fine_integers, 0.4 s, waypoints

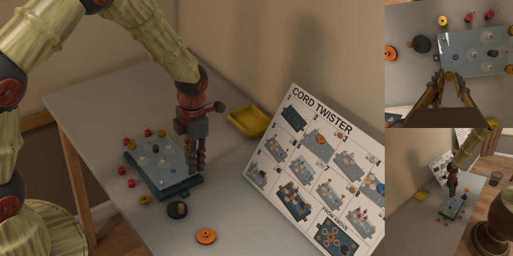R 545 147 68, 1 1 -100, 3 100 1, 25. Base. Camera 42 -740 1034, 38 67 -64, 87 -50 -1
54453,14699,6829,405,31302,98,2543,0,0,0

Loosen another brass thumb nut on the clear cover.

54402,14677,6842,11427,29200,71,3890,7,4,-1
